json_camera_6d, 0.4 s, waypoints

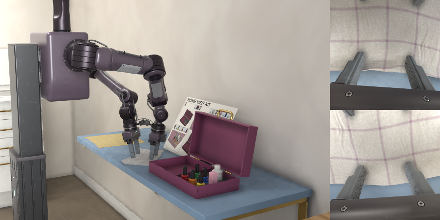R -55 219 2123, -16 96 22, 27 -17 95, 62. L -145 214 2146, 17 98 13, -27 17 -95, 63. Base. Camera 607, 0 -98 -18
{"right": {"position": [-0.055, 0.219, 2.123], "rotation": [-0.948, -0.213, 0.234, 0.272, -0.167, 0.948], "gripper": 0.062}, "left": {"position": [-0.145, 0.214, 2.146], "rotation": [0.949, -0.125, -0.291, -0.268, 0.173, -0.948], "gripper": 0.063}, "base": [0.000, 0.000, 0.000]}

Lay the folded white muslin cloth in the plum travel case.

{"right": {"position": [-0.055, 0.220, 2.123], "rotation": [-0.947, -0.218, 0.235, 0.274, -0.170, 0.946], "gripper": 0.059}, "left": {"position": [-0.146, 0.216, 2.146], "rotation": [0.949, -0.122, -0.289, -0.268, 0.167, -0.949], "gripper": 0.060}, "base": [0.000, 0.000, 0.000]}
